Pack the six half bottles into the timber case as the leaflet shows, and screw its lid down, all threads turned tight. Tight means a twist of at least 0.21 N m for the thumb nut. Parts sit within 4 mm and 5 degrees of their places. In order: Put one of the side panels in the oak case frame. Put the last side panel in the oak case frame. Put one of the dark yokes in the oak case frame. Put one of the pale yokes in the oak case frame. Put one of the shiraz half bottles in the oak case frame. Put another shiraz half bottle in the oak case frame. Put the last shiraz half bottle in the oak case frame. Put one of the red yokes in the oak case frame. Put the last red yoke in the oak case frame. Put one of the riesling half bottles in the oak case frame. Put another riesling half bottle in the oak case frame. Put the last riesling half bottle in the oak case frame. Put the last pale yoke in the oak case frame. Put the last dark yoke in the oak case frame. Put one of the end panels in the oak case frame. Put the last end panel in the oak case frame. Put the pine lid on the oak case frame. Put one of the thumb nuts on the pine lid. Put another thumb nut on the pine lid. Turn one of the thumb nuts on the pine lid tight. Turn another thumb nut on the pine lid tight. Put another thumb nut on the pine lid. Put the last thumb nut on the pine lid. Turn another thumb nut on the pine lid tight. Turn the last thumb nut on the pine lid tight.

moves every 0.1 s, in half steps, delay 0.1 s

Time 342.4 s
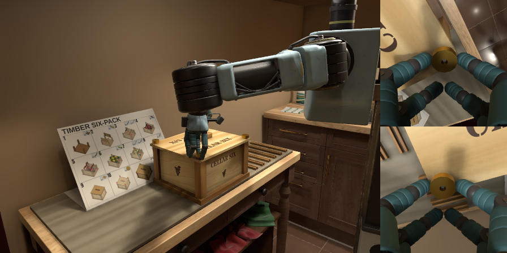C516 R506584556496600507417500444029t519477631i519522631m481510628r481489628e586530554 L500584462492600497535500407029t519523631i519478631m481490628r481511627e502520388

R490498482500356500500t500500499m500511503r500489503 L517500484500356500500t500500501m500489503r500510503
R495498479500352500500t500501500 L520500487500352500500t500499500m500493502r500507502
R497498479500350502500t500501500m500504501r500496501 L522500489500350500500m500496501
R501498478500350502500 L523498493500350500500e502510502
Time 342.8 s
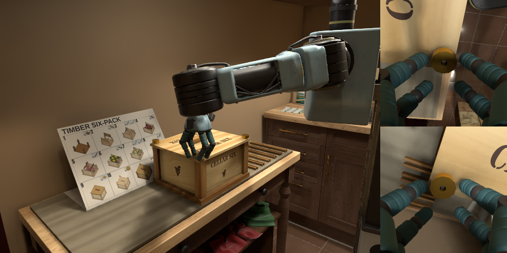C516 R504584554493600503468500405033t519475631i519525631m481522631r481478631e586529554 L502584460496600493585500447033t519525631i519475631m481479631r481522630e503521388

R506498477500348502500 L525498498500348500500m500498500e502510502
R511498479500348500500 L524498502498348502500e500506500
R515498480500348500500 L523498506498348500500r500501500
R519498483500348500500 L521498511500350500500
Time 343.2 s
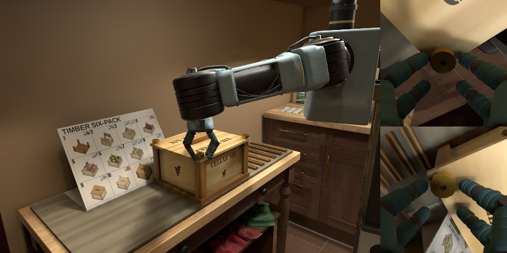C516 R505584550493600495555500416033t519476631i519525631m481524631r481476631e586528555 L506584460503600492594500534032t519524631i519475631m481476631r481524631e503523388

R520498487500350502500 L518500515500350500500
R524498491500350502500 L516500517500350500500
R525498496500350500500 L511498520500348500500
R524498500500348500500 L507500519500348500500
